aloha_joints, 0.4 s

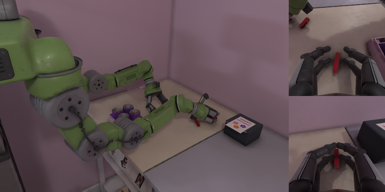R joints -10 20 37 39 -18 -47 137, 817 -153 33, 86 -18 -47, -20 -98 0, 0, tips 18 -6 144, 18 5 143, -18 11 145, -18 -13 145. L joints 2 33 37 26 91 -129 42, 621 44 27, -12 -70 -71, -98 18 0, 32, tips 18 24 147, 18 -24 147, -18 -23 146, -18 23 146. Torso joints 569. Base. Camera -30 -724 654, 51 72 -47, 81 -58 1
[0.036, 0.570, 0.653, 0.456, 1.594, -2.248, 0.726, 0.25, 0.018, 0.024, 0.147, 0.018, -0.024, 0.147, -0.018, -0.023, 0.146, -0.018, 0.023, 0.146, -0.171, 0.342, 0.653, 0.688, -0.316, -0.815, 2.388, 0.00, 0.018, -0.006, 0.144, 0.018, 0.005, 0.143, -0.018, 0.011, 0.145, -0.018, -0.013, 0.145, 0.569, 0.000, 0.000, 0.000]

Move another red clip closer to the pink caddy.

[0.034, 0.511, 0.797, 0.449, 1.641, -2.312, 0.846, 0.25, 0.018, 0.024, 0.147, 0.018, -0.024, 0.147, -0.018, -0.024, 0.147, -0.018, 0.024, 0.147, -0.038, -0.010, 0.930, 0.880, 0.387, -0.852, 1.610, 0.00, 0.018, -0.005, 0.143, 0.018, 0.003, 0.142, -0.018, 0.003, 0.142, -0.018, -0.003, 0.142, 0.569, 0.000, 0.000, 0.000]
